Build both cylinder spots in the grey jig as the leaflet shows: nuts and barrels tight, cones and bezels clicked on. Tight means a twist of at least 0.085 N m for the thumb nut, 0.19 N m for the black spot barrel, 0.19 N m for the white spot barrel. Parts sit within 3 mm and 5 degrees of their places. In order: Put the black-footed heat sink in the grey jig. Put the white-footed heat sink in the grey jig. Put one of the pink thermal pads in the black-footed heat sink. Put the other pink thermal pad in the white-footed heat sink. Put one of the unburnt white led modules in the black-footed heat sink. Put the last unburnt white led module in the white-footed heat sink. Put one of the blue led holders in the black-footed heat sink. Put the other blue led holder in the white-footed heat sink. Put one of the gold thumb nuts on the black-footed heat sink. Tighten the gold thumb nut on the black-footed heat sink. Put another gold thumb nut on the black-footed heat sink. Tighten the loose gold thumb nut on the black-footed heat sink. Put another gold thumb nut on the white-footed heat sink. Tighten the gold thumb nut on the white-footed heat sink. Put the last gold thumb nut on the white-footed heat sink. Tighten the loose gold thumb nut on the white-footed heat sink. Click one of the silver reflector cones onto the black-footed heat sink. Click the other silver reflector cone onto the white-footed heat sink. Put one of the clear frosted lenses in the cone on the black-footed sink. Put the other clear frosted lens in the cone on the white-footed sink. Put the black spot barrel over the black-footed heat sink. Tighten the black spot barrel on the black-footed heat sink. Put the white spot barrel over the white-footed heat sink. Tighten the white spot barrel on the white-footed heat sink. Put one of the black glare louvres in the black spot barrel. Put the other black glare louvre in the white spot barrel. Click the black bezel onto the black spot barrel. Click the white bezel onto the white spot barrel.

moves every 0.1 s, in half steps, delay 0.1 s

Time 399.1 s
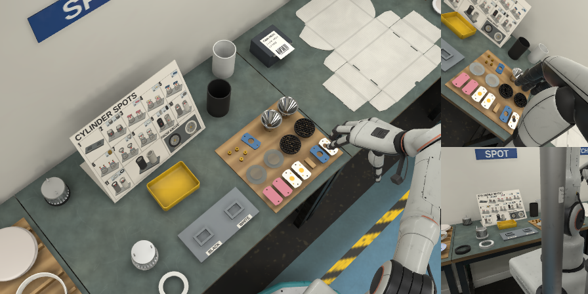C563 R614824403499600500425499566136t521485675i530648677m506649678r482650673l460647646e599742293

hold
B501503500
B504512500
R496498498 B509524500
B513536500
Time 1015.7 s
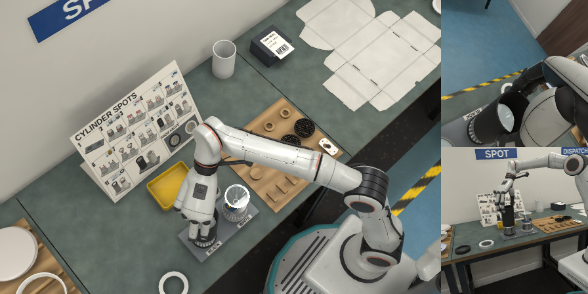C563 R505844363499600499478499402077t520516676i534614678m509615678r486561579l469560572e606786364

R502538501500468500500
R502532501501470498500t502527497i498487498
R503528499501476498500
R503520499501482498500
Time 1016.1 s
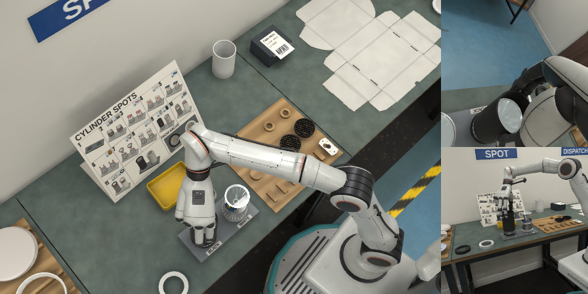C563 R504853363500600499501499400077t520516676i534613678m509615678r486561579l469560572e598790365

R503512499500486500500
R502506501
hold
hold
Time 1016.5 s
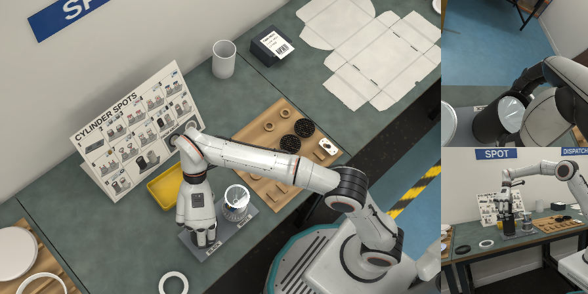C563 R504856363500600499509499400077t521516677i534614678m509615678r486561579l469560572e595792366

hold
R503496499500534500500
R503496499500570500500
R504498502500586500500
R504496502501588503500
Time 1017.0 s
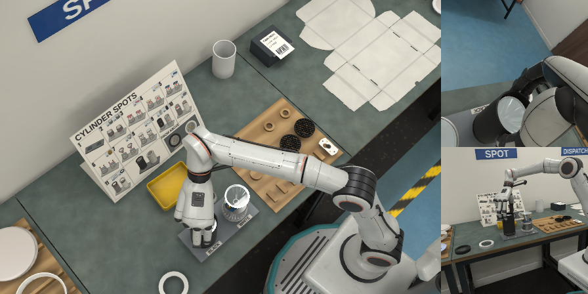C563 R504856362501600499484500401077t520516677i534613678m509614678r486561579l469560572e602788365

R502496501502586505500
R504496502502584505500
R504496502503576504500
R504496502503566504500
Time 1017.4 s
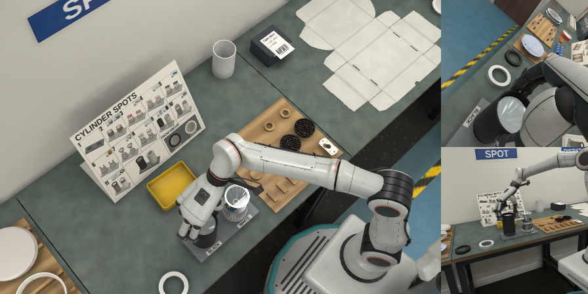C563 R504856363502600499427500432077t520516677i534613678m509614678r486561579l469560572e621780358

R504496502503560504500
R504496500503556504500
R504498500504552502500
R503498499502550501500
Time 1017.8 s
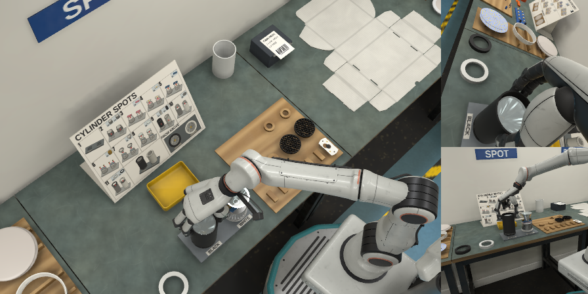C563 R504856363501600498404500473077t520516677i534613678m509614678r486561579l469560572e634778354

R502496501502550501500
R504496502502548501500t503527497
R502498501502548501500
R503498499503548499500
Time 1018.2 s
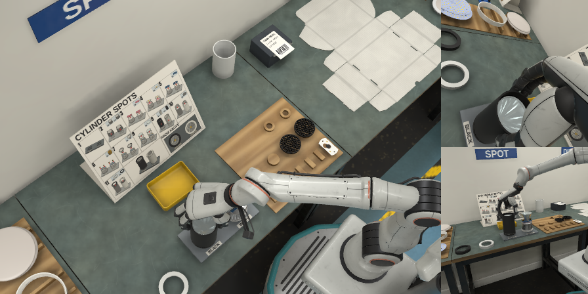C563 R504856363500600498401501510077t521516677i534613678m509614678r486561579l469560572e639778352

R503498499503548499500
R503498499501556498500
R502498501501562498500
R502498501503568499500
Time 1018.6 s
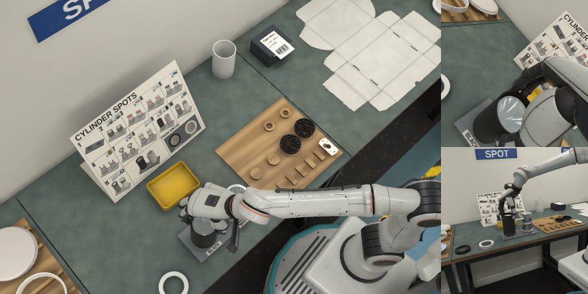C563 R504856363500600498412501548077t521516677i534614678m509614678r486561579l469560572e639778352

R502498501501578498500
R502498501502586496500
R500498500502590496500
R501498498502590496500
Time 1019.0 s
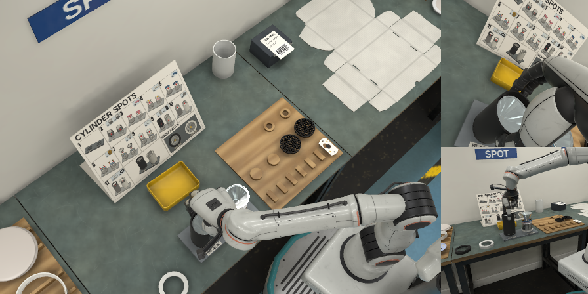C563 R505856363499600499454501589077t521516677i534613678m509614678r486561579l469560572e627779350

R503498499502590496500
R502498501500588496500
R500498500500582496500
R500498500499574497500t501523498i499489499m500489498
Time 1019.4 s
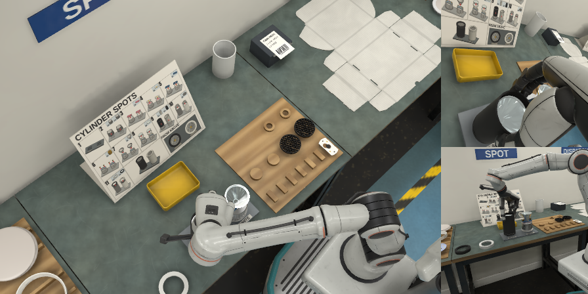C563 R505856363499600499520501598077t521516677i534613678m509614678r486561579l469560572e606785346

R502498501501550498500t501510500i500495500m500495500
R502498501499520497500t500499500i500501500m500501500
hold
Rt500499500i500502500m500501500
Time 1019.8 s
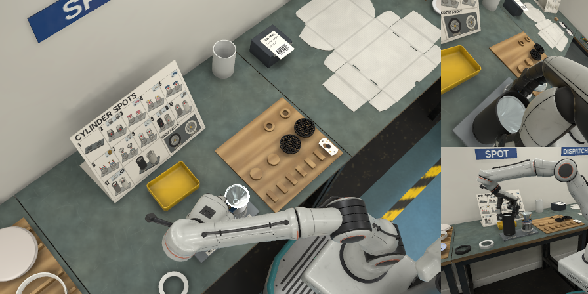C563 R505856363500600499555501584079t521514677i534614678m509615678r486561579l469560572e594792346

Rt500498500i500502500m500502500
Rt500496500i500505500m500504500r500500501l500500501
Rm500505500r500496504l500499502
Rt500499500m500503500r500497509l501497507
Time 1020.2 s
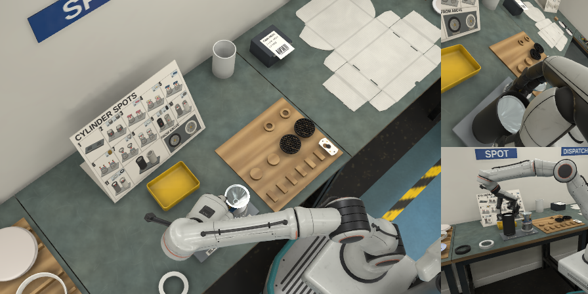C563 R505856363500600499555501584087t521511677i534619678m509619678r486560580l469560573e593792346

Rr500499506l502496507
R503498499500498500500t500501500r500500504l501498507
R503498499500474500500r500500503l500499505
R504498502499444502500l500500503
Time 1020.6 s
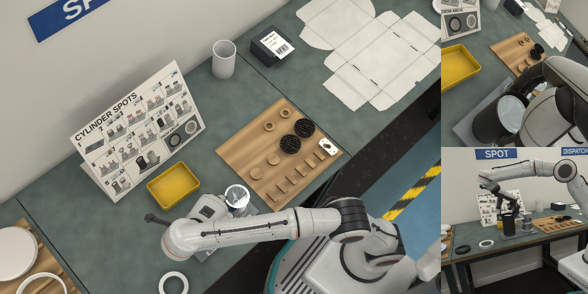C563 R504857363501600499552501585089t521511677i534620678m509621678r486558588l470556581e593792346

R504496502499426502500r500500503l501500503
R504496500501416503500r500500503
R503496499501410503500r500500503
R503496499498408504500
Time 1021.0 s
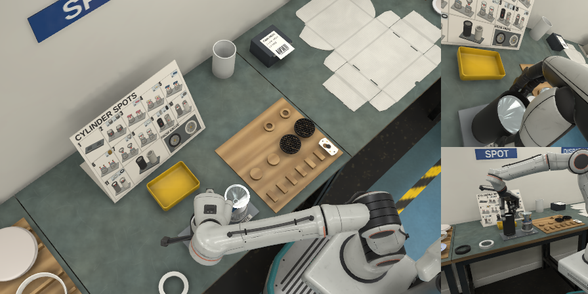C563 R505857363502600499496501600089t521511677i534621678m509621678r486557592l470555585e609784346

R502496501498408504500
R503496499498408504500
R503496499497412505500
R504494502497424505500
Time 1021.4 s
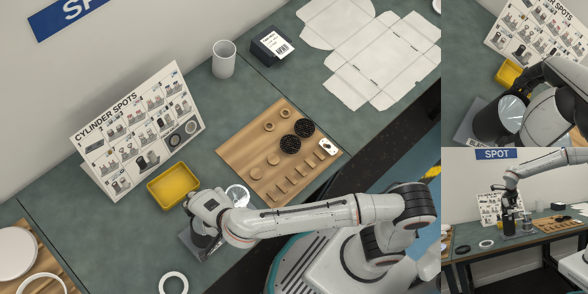C563 R505857363503600499433502574089t521511677i534621678m509621678r486557593l470555585e629779350

R503494504499438506500
R501496503499446506500
R501498503498448504500
R503496504498450504500
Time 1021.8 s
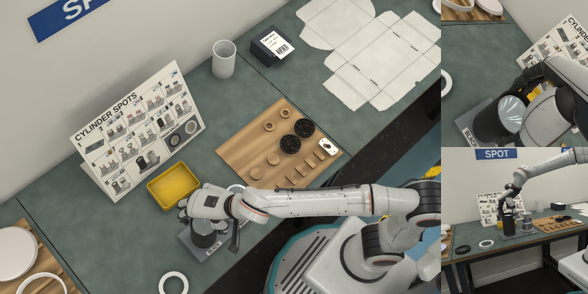C563 R504856363501600500406501534089t521511677i534621678m509621678r486557593l470555585e639778352

R503498504499452502500
R501498503497452501500
R501498503497452501500
R501498503497452501500
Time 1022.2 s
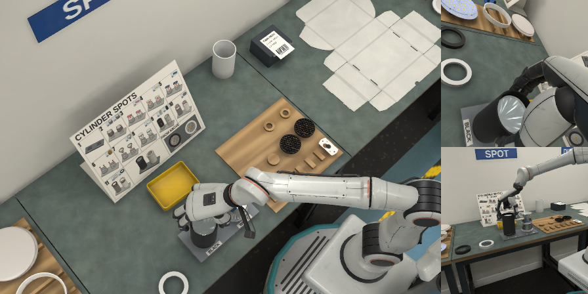C563 R504856363501600500400501496089t521511677i534621678m509621678r486557593l470555585e638778352

R501496503497448501500
R502498501497446501500
R500498500497446501500
R500498500498438499500
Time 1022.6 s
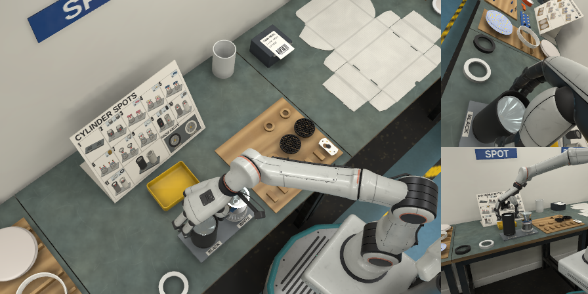C563 R504856363500600500410500457089t521511677i534621678m509621678r486557593l470555585e632778354

R501500503498432499500
R501500503498424499500
R502500501497418496500
R502500501497412496500
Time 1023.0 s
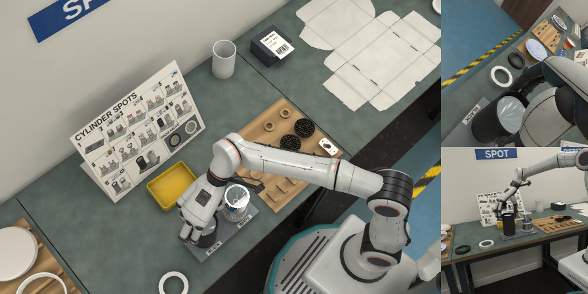C563 R504856362499600501445500416089t521511677i534621678m509621678r486557593l470555585e619781359

R501500503497414496500
R502500501499416497500t500501500i500499500m500499500
R500500500500442496500t500507500i500493500m500493500
R501498498498478495500t500512500i500489500m500488500
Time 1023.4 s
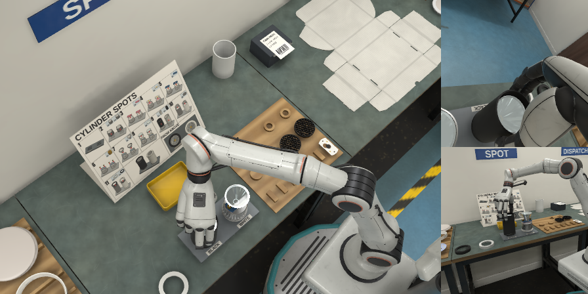C563 R504856362498600500505500400087t521512677i534620678m509621678r486557593l470555585e599790365

Rt501500500i499500500m501500500
Rt501507500i499499500m500500499r500500499l500500498
Rt502518498i499494499m500496498r500500496l500500496
Rt502525497i499488499m500490498r500500496l501500496
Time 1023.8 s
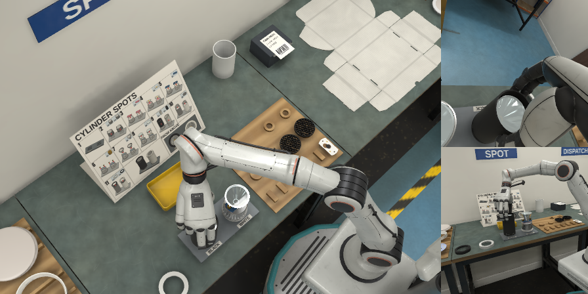C563 R504856362500600499509499400080t521515677i533617678m509617678r486557593l470555584e595792366

Rm500490498r500500496l501501496
R503498499500500500500t502526497i499484499m500486498r500500496l501501496
Rr500501496
Rr500501496l500501497
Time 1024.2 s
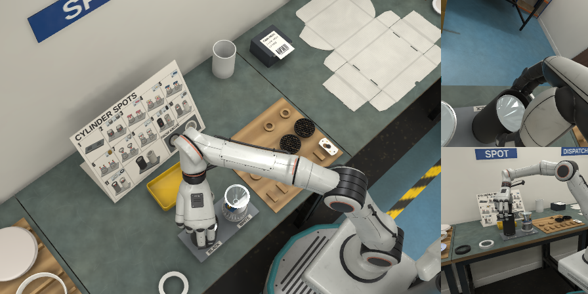C563 R504856362500600499509499400077t521517677i534615678m509615678r486557587l470556578e595792366

Rt501526497r500501496l500501497
R504498502500524500500
R504498502500558500500r499501497l500501497
R504498502502580501500
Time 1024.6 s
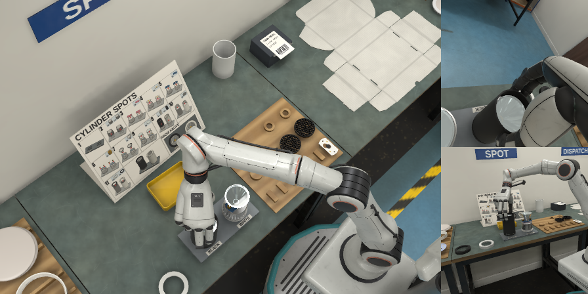C563 R504856362501600499496499400077t520517677i534615678m509615678r486558583l470558575e597791366

R504498502501588503500t503527497i499486499m499488498r499502498l500501498
R504498502500588504500
R504498502502584505500
R504498502503578504500m500488498r500501499
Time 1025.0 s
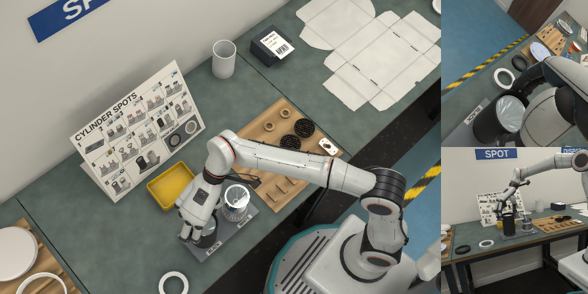C563 R504856363502600498436500423077t520517677i534615678m509615678r486560580l469559573e615782361

R504498500503568504500
R504498500503562504500
R504500500504558502500
R504500500502554501500
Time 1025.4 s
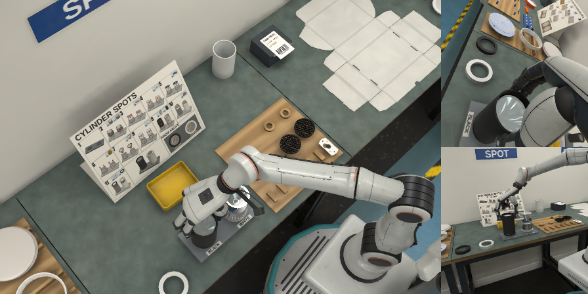C563 R504856363501600498407500465077t520517677i534615678m509615678r486561580l469559572e630779355

R504498500502550501500
R504500500502550501500
R503500499502548501500
R503498499503548499500
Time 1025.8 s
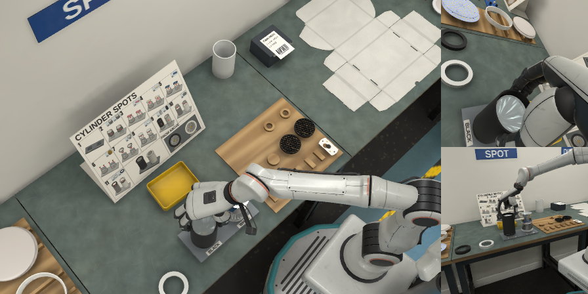C563 R504856363500600498400500503077t520517677i534615678m509615678r486561580l469559572e638778352

R503500499503548499500
R501500498503548499500
R501500498501552498500
R503500499501558498500t504527497i498486498l500501500
